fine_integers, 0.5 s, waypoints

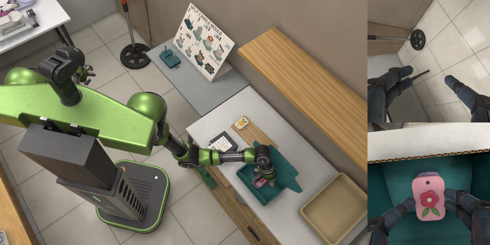R 124 -768 868, 3 -3 -100, 64 77 0, 47, tips 0 -31 145, 12 33 147, -12 33 147. L 580 391 806, 60 7 -80, -79 -9 -60, 53, tips 0 36 145, 12 -34 147, -12 -34 147. Base. Camera -329 -442 2271, 43 9 -90, 23 -97 1
12430,-76759,86795,10623,29157,-265,4685,0,-3091,14511,1152,3305,14652,-1151,3304,14662,57992,39137,80637,-19361,17356,-5782,5262,0,3557,14533,1152,-3415,14672,-1151,-3415,14672,0,0,0

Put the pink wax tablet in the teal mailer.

12630,-76930,83740,10637,29539,-80,3190,0,-1806,14211,1152,2214,14455,-1152,2214,14466,57966,39130,80665,-19372,17362,-5777,5296,0,3585,14536,1152,-3452,14677,-1152,-3452,14677,3,3,3
